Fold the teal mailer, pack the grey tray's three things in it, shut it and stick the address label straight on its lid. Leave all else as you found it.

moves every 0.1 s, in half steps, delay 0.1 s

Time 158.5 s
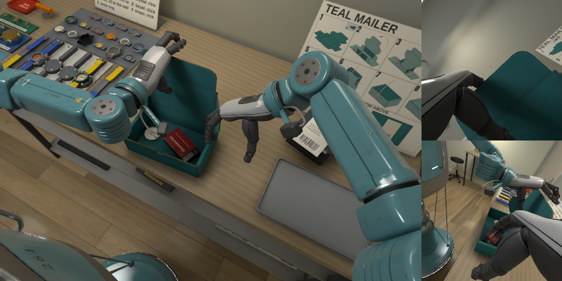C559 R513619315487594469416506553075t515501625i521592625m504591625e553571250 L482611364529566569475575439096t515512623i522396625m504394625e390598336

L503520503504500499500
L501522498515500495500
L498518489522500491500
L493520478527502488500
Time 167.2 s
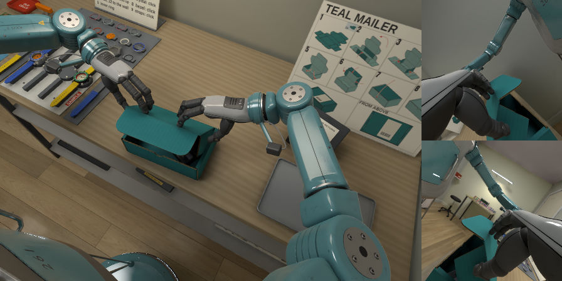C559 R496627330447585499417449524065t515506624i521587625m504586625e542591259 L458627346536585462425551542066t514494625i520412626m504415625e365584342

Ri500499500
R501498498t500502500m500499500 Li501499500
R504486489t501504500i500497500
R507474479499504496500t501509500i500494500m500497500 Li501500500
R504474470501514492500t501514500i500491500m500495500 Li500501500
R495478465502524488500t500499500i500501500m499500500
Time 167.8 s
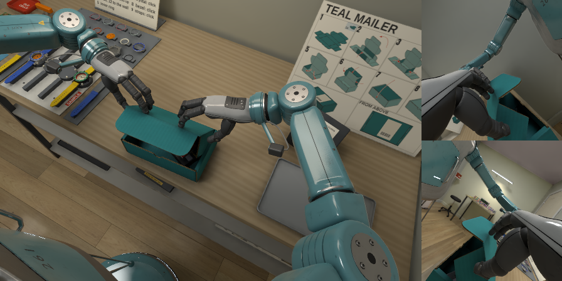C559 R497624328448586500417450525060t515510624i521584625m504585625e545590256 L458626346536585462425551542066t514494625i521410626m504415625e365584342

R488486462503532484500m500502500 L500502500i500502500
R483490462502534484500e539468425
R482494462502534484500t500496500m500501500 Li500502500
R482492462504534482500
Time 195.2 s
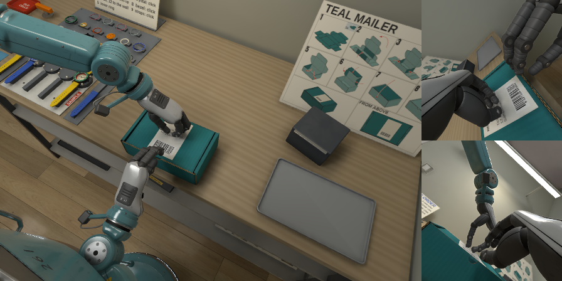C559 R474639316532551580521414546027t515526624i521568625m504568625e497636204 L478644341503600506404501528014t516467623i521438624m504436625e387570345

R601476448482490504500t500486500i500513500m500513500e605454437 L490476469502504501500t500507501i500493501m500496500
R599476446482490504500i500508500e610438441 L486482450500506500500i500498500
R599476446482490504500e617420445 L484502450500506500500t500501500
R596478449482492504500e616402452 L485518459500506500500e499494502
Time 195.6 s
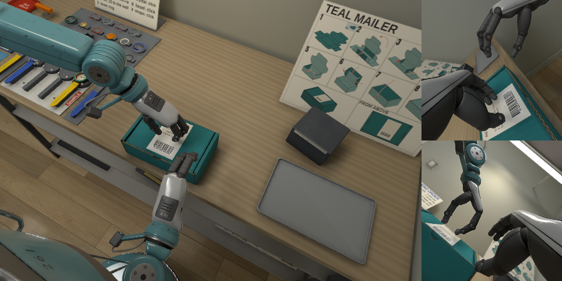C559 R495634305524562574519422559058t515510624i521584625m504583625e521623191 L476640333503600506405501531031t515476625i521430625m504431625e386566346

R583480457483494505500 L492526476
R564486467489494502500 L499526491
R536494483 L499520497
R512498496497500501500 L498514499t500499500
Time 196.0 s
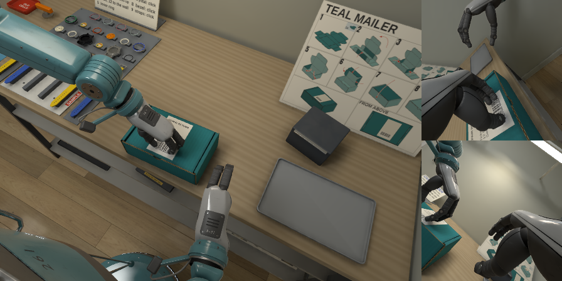C559 R511630296518570569518429568059t515509624i521584625m504584625e537605185 L474644329503600507406501533031t515477624i521431625m504431625e386566345

R502500501
Lt501498500
R502502501 L497514501
Li501500501
Lt501497500
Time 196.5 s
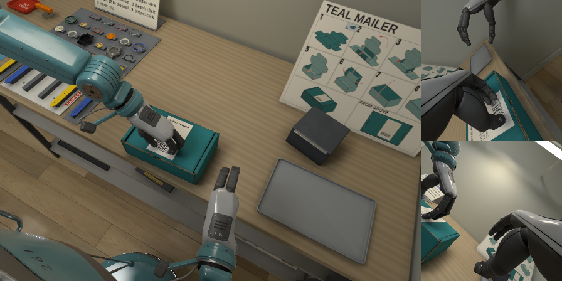C559 R511630296518571568518429568059t515509624i521584625m504584625e538605185 L474644329503600507406500533031t515477624i521431625m504431625e386566345

hold
hold
Li500499500
Lt500496500
R500500500
hold
Lt501496500
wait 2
L498508499t501498499i500497500m500498500
L498496499t501499499
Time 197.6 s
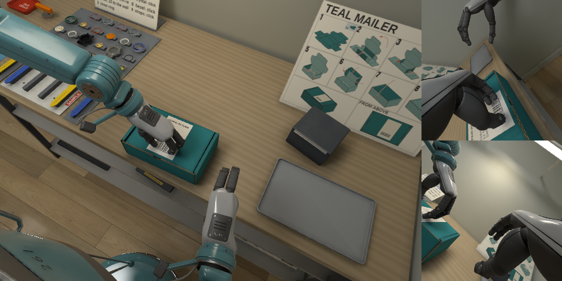C559 R511630296518571568518429568059t515509624i521584625m504584625e538605185 L474644329503600507405500533030t515476625i521430625m504431625e386566345

L497472501i500497500
L490446505498498499500t500503500i500497500m500498500
L464446517498492499500t499509500i500494500m500493500
L437460529497486501500t499515500i500489500m500488500e431466503
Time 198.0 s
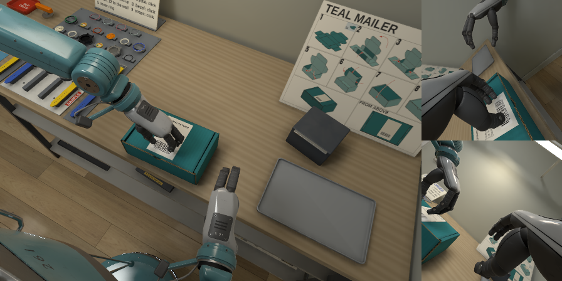C559 R511630296518571568518429568059t515509624i521584625m504584625e538605185 L472637329503600506405501532034t516476624i521427625m504428625e381562346

L415472538496482501500t500518500i500485500m500484500e410472498
L405478541496480501500t500519500i500483500m500482500
L400482543496480501500t500518500i500483500m500482500
L400484543495480502500t500518499i500484499m500482500
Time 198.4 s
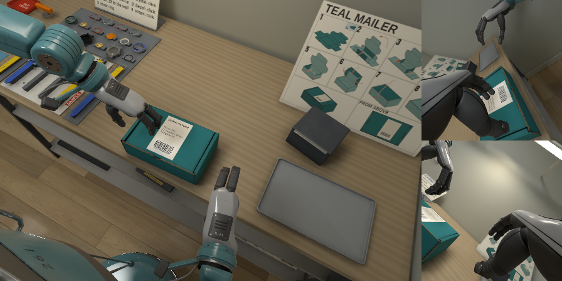C559 R511630296518571568518429568059t515509624i521584625m504584625e538605185 L454631337502600504402501518072t515496624i521409626m504409626e360558344

L402482544495480502500t500513499i500489499
L406484544495480502500i500494499e411496465
L422488534497484501500e431496467
L445490525497488501500
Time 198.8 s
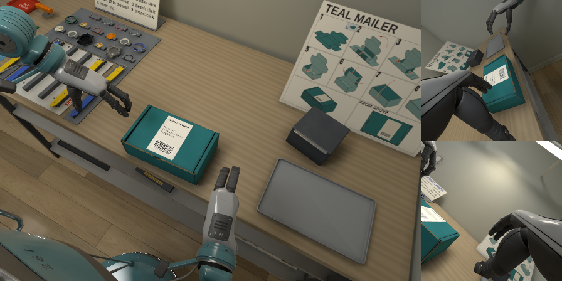C559 R511630296518571568518429568059t515509624i521584625m504584625e538605185 L436628345501600501400501505096t515512623i521395624m504395626e344558339

L470496513
hold
hold
hold
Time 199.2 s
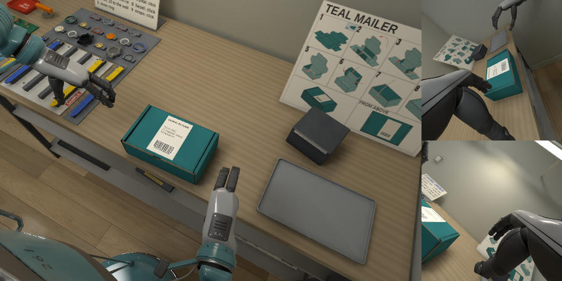C559 R511630296518571568518429568059t515509624i521584625m504584625e538605185 L428626349501600500400501500096t515512623i521395624m504394626e337558335

hold
hold
hold
L500500500
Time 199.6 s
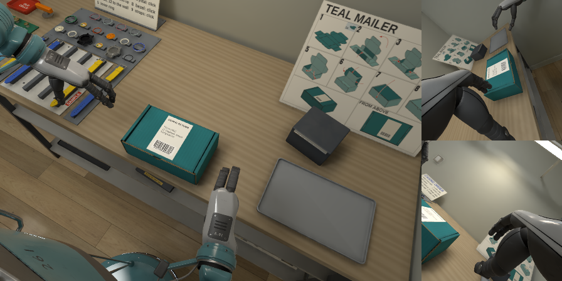C559 R511630296518571568518429568059t515509624i521584625m504584625e538605185 L428626349501600500400501500096t515512623i521395624m504394626e337558335

hold
hold
hold
hold
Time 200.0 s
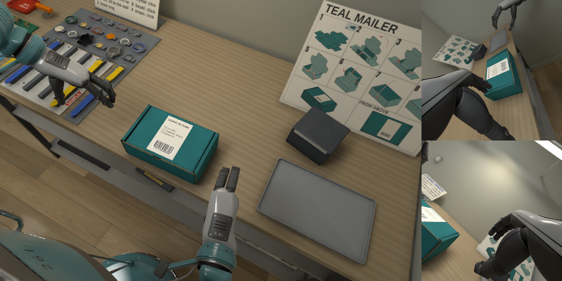C559 R511630296518571568518429568059t515509624i521584625m504584625e538605185 L428626349501600500400501500096t515512623i521395624m504394626e337558335

done
